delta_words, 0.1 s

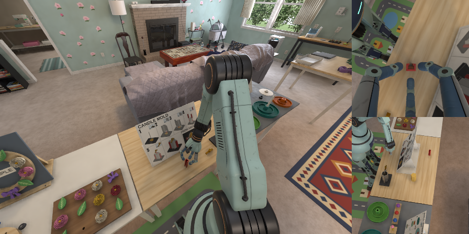R 75 710 338, -27 89 -37, -45 22 86, 38, tips 0 -27 146, 23 14 146, -23 14 147. Base. Camera 784, 0 71 70, 100 0 0

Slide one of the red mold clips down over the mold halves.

R left 1 down 5 near 3 tipaway 0 open 1t500500500i499500500m500500500
